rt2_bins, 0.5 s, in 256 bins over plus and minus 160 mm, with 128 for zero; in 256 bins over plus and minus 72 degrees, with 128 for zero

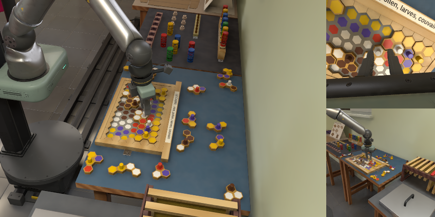R 570 -204 59, 11 4 -99, 50 -87 2, 26. Base. Camera 700 -995 779, -7 74 -67, 99 14 6

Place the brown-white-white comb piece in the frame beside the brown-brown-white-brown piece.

0 195 73 139 92 119 185 105 128 128 128
